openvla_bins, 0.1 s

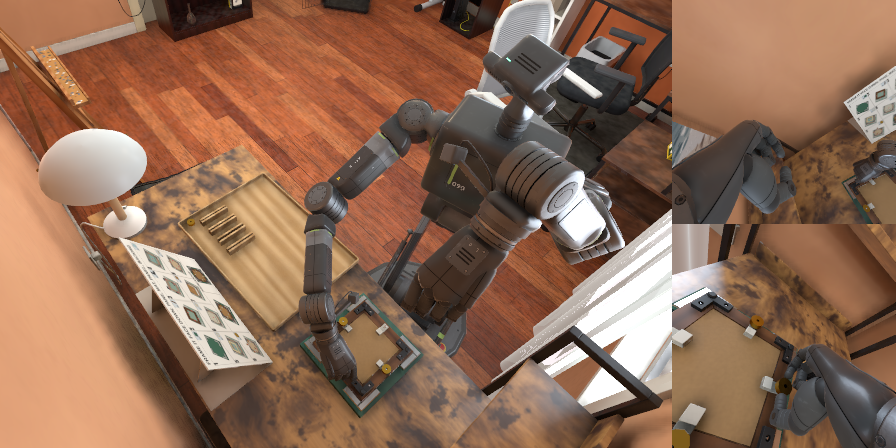R 11 378 1082, -9 58 81, 59 69 -43, 13, tips 17 27 107, 17 66 108, 7 44 74, -10 40 66, -21 39 59. L 129 106 586, -8 59 80, 75 -50 44, 6, tips 17 -32 106, 18 -62 108, 6 -43 74, -10 -41 66, -22 -39 59. Base. Camera 1145, 8 -59 -81

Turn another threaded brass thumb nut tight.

129 127 128 129 122 120 30 127 124 128 128 126 128 128 128 128 128 128 128 128 128 128 128 128 128 128 128 128 15 128 128 128 128 128 128 128 128 128 128 128 128 128 128 128 128 128 128
